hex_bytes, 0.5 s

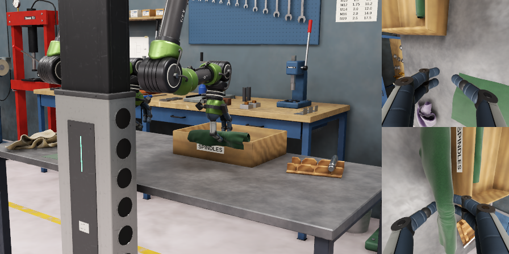R 116 327 1700, 26 90 35, 52 -44 73, 23, tips 0 -21 145, 12 19 147, -12 19 147. L -195 323 1953, 29 88 38, -53 48 -70, 23, tips 0 20 146, 12 -19 147, -12 -20 146. Base. Camera 458, 0 17 99, 100 0 0

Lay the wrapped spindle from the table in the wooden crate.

9CCBED8936E97F3814F038008008008008008008008008008017FD803800800800D0C800800800800800800800800800800800800
